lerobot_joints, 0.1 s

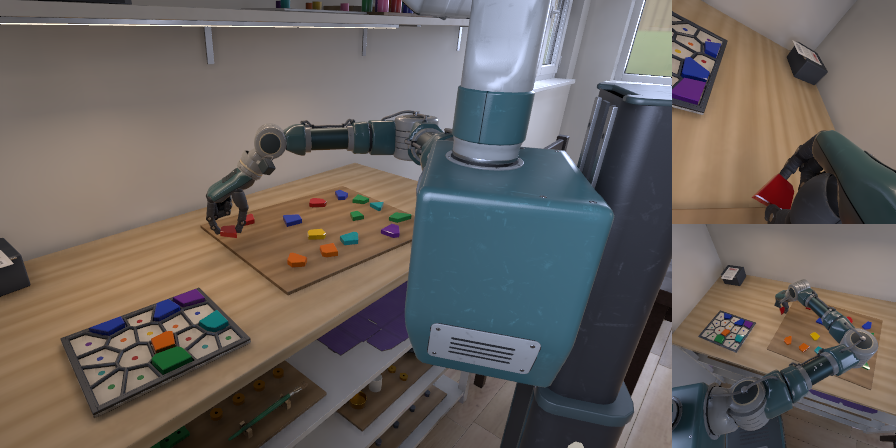R joints 73 75 -76 98 90 -51 -8, 555 -316 70, 1 1 -100, 87 50 1, 17, tips 15 23 124, 15 68 125, 6 44 64, -10 41 57, -22 41 52. Torso joints 601. Base. Camera 87 480 503, 23 -88 -42, -96 -27 2
{"j1.pos": 73.4, "j2.pos": 74.5, "j3.pos": -75.9, "j4.pos": 98.5, "j5.pos": 90.1, "j6.pos": -51.3, "j7.pos": -8.1, "grip.pos": 18, "thumb_x.pos": 15.0, "thumb_y.pos": 23.5, "thumb_z.pos": 124.3, "index_x.pos": 15.1, "index_y.pos": 67.9, "index_z.pos": 125.0, "middle_x.pos": 6.4, "middle_y.pos": 43.7, "middle_z.pos": 64.1, "ring_x.pos": -9.6, "ring_y.pos": 41.3, "ring_z.pos": 57.2, "little_x.pos": -21.6, "little_y.pos": 41.1, "little_z.pos": 51.8, "t1.pos": 600.9, "forward.pos": 0.0, "left.pos": 0.0, "turn_left.pos": 0.0}

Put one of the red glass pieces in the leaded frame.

{"j1.pos": 74.4, "j2.pos": 69.7, "j3.pos": -76.1, "j4.pos": 94.9, "j5.pos": 99.1, "j6.pos": -54.6, "j7.pos": -24.5, "grip.pos": 3, "thumb_x.pos": 15.4, "thumb_y.pos": 32.9, "thumb_z.pos": 122.6, "index_x.pos": 16.3, "index_y.pos": 59.1, "index_z.pos": 122.9, "middle_x.pos": 6.4, "middle_y.pos": 44.7, "middle_z.pos": 63.1, "ring_x.pos": -10.6, "ring_y.pos": 42.3, "ring_z.pos": 56.2, "little_x.pos": -21.6, "little_y.pos": 42.1, "little_z.pos": 50.8, "t1.pos": 601.1, "forward.pos": 0.0, "left.pos": 0.0, "turn_left.pos": 0.0}
